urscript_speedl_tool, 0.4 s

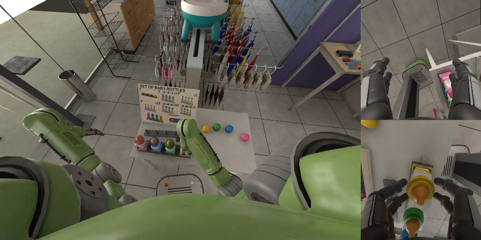R 31 719 230, 0 100 0, 9 0 -100, 54, tips 18 -35 147, 18 35 146, -18 35 146, -18 -35 147. L -495 632 216, 0 100 0, 49 0 87, 126, tips 18 74 147, 18 -74 147, -18 -74 147, -18 74 147. Base. Camera 847, 0 87 50, 100 0 0

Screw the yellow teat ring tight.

speedl(in_tool([0.000, 0.000, 0.000, -0.01, 0.00, -1.16]), a=5) # right
rq_move(145) # right
set_thumb([0.000, 0.000, 0.000]) # right
set_index([0.000, 0.000, 0.000]) # right
set_middle([0.000, 0.000, 0.000]) # right
set_ring([0.000, 0.000, 0.000]) # right
speedl(in_tool([0.000, 0.000, 0.000, 0.00, 0.00, 0.00]), a=5) # left
rq_move(0) # left
set_thumb([0.000, 0.000, 0.000]) # left
set_index([0.000, 0.000, 0.000]) # left
set_middle([0.000, 0.000, 0.000]) # left
set_ring([0.000, 0.000, 0.000]) # left
set_base([0.000, 0.000, 0.000])
